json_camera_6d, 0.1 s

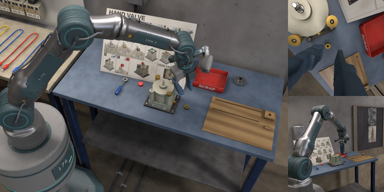R 184 -37 1286, 19 57 80, 87 -48 14, 29. Base. Camera 1055, -1 -67 -75
{"arm": {"position": [0.184, -0.037, 1.286], "rotation": [-0.458, -0.666, 0.589, 0.869, -0.476, 0.137], "gripper": 0.029}, "base": [0.000, 0.000, 0.000]}

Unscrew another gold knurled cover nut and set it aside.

{"arm": {"position": [0.172, -0.058, 1.277], "rotation": [0.010, -0.744, 0.668, 0.977, -0.134, -0.163], "gripper": 0.029}, "base": [0.000, 0.000, 0.000]}
